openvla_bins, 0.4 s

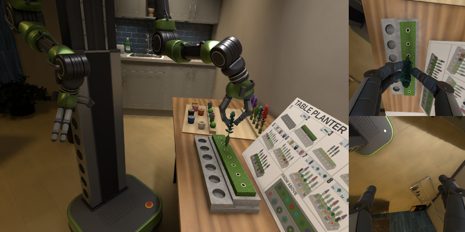R -388 53 657, -24 97 8, 42 18 -89, 126, tips 0 -75 146, 12 74 147, -12 74 147. L 204 17 679, -11 91 40, 99 14 -4, 15, tips 0 17 144, 12 -15 146, -12 -15 146. Base. Camera 453, 6 -92 -40

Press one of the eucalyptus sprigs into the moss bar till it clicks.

128 128 128 128 128 128 255 128 128 128 128 128 128 128 128 128 128 128 128 128 128 128 1 128 128 128 128 128 128 128 128 128 128 128 128
